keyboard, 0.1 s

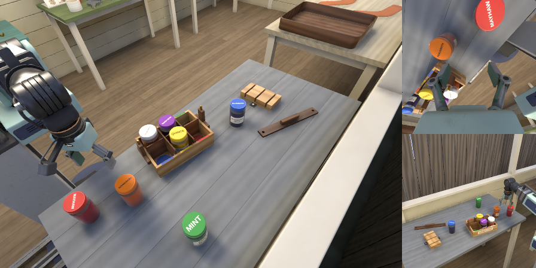R -305 466 313, 0 100 0, -99 0 14, 78. Base. Camera 621, -4 76 65, 100 6 0

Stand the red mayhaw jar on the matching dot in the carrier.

> a12 f2 s19
